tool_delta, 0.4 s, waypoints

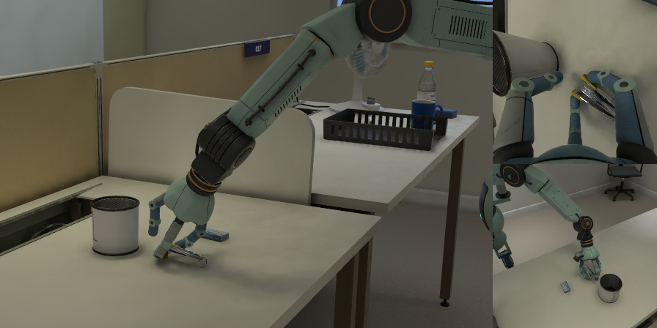R -141 482 1388, -46 83 33, 67 56 -49, 45, tips 0 -29 146, 26 16 147, -27 16 147. Camera 511, 1 23 97, 100 -2 0

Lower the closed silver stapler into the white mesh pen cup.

R500487456500500500496t500500500i497499499m503499499
